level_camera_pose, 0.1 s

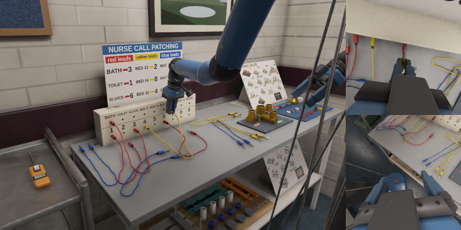R 444 227 789, -68 73 4, 5 0 100, 94. L -11 376 1081, -15 97 19, 79 0 61, 13. Base. Camera 1269, 0 35 94, 100 0 0
R611557447432573504505500600094 L497594520485597519579500561013 B500500500

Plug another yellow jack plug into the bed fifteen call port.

L496594522485597519579500561000
